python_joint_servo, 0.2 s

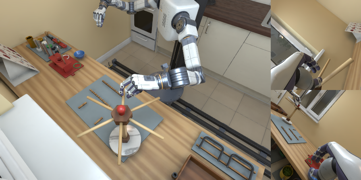R joints 46 45 -27 103 91 -59 -28, 585 -152 209, 28 41 -87, 41 76 50, 20, tips 15 29 124, 24 64 126, 6 64 125, -10 40 66, -21 39 60. L joints 22 66 30 77 90 -61 -44, 551 653 335, 69 4 -72, -71 24 -67, 19, tips 15 -30 124, 23 -63 125, 6 -63 126, -10 -40 66, -21 -39 60. Torso joints 607. Base. Camera 613 1040 850, -16 -60 -78, -97 25 0
right.servo_j([0.801, 0.789, -0.475, 1.804, 1.586, -1.033, -0.490])
right.gripper.move(0.020)
right.move_thumb(0.015, 0.029, 0.124)
right.move_index(0.024, 0.064, 0.126)
right.move_middle(0.006, 0.064, 0.125)
right.move_ring(-0.010, 0.040, 0.066)
right.move_little(-0.021, 0.039, 0.060)
left.servo_j([0.383, 1.152, 0.515, 1.346, 1.567, -1.062, -0.771])
left.gripper.move(0.019)
left.move_thumb(0.015, -0.030, 0.124)
left.move_index(0.023, -0.063, 0.125)
left.move_middle(0.006, -0.063, 0.126)
left.move_ring(-0.010, -0.040, 0.066)
left.move_little(-0.021, -0.039, 0.060)
torso.move(0.607)
base.move(0.000, 0.000, 0.000)

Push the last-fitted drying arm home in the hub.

right.servo_j([0.800, 0.789, -0.475, 1.803, 1.586, -1.032, -0.491])
right.move_thumb(0.015, 0.028, 0.125)
right.move_ring(-0.010, 0.041, 0.065)
left.servo_j([0.334, 1.060, 0.650, 1.351, 1.639, -1.107, -0.846])
left.gripper.move(0.018)
left.move_index(0.024, -0.064, 0.125)
left.move_middle(0.006, -0.064, 0.126)
left.move_ring(-0.009, -0.040, 0.066)
left.move_little(-0.021, -0.040, 0.060)
